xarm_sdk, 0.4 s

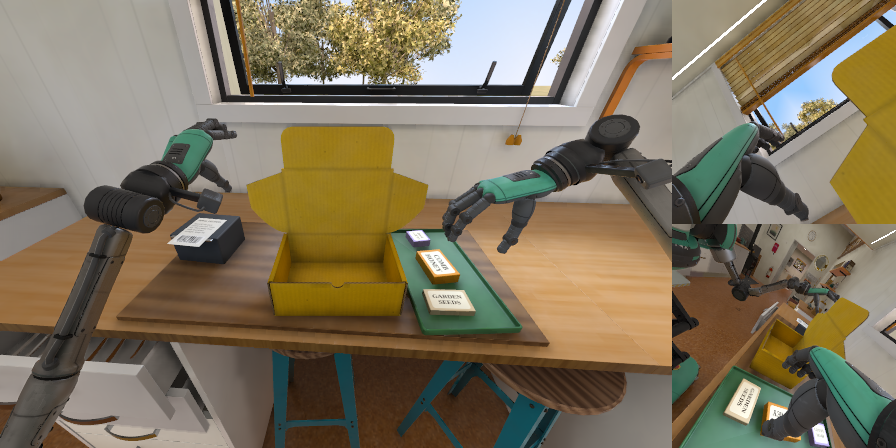R 516 -251 153, -6 25 -97, 7 97 25, 81, tips 15 -1 124, 21 95 126, 4 95 125, -12 95 122, -28 96 107. L 662 222 250, 87 -15 -47, -46 7 -88, 96, tips 15 8 124, 21 -102 125, 4 -103 125, -13 -103 122, -27 -99 105. Base. Head 0 22. Camera 159 0 399, 86 0 -51, 0 -100 0
right.set_servo_cartesian([515.6, -250.7, 153.1, 165.7, -4.2, 177.0])
right.set_gripper_position(715)
right.move_thumb(15.1, -0.9, 124.4)
right.move_index(21.0, 95.0, 125.6)
right.move_middle(4.0, 94.8, 125.3)
right.move_ring(-12.4, 94.9, 121.7)
right.move_little(-28.1, 95.8, 106.7)
left.set_servo_cartesian([661.8, 221.7, 250.1, -118.0, -0.2, -99.6])
left.set_gripper_position(847)
left.move_thumb(15.1, 8.4, 124.2)
left.move_index(21.1, -102.1, 125.4)
left.move_middle(4.0, -102.5, 125.3)
left.move_ring(-12.5, -102.9, 121.6)
left.move_little(-27.3, -99.3, 105.0)
base.move(0.0, 0.0, 0.0)
head.move(-0.1, 22.5)

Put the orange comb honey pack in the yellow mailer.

right.set_servo_cartesian([526.2, -239.0, 104.6, 177.4, -0.3, 187.2])
right.set_gripper_position(713)
right.move_thumb(15.2, -1.2, 124.4)
right.move_middle(4.0, 94.7, 125.3)
right.move_ring(-12.5, 94.8, 121.7)
right.move_little(-28.1, 95.9, 107.0)
left.set_servo_cartesian([662.0, 221.8, 249.9, -118.0, -0.2, -99.6])
left.set_gripper_position(850)
left.move_thumb(15.2, 8.8, 124.4)
left.move_index(21.1, -102.4, 125.5)
left.move_ring(-12.6, -102.9, 121.5)
left.move_little(-28.1, -102.4, 103.2)
base.move(0.1, 0.2, 0.0)
head.move(-0.2, 22.5)
